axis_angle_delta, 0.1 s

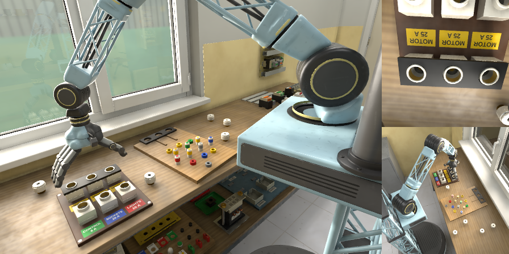R 684 352 85, 0 0 -100, 19 98 0, 152, tips 0 -118 157, 30 117 161, 0 117 161, -30 117 161. Camera -50 644 544, 60 -69 -41, -77 -64 -5

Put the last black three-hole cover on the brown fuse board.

position: 1.0 -4.8 1.6; rotation: -0.29 0.40 0.87 0.6; thumb: 0.0 -0.1 -0.1; index: 0.0 0.1 -0.1; middle: 0.0 0.1 -0.1; ring: 0.0 0.1 -0.1
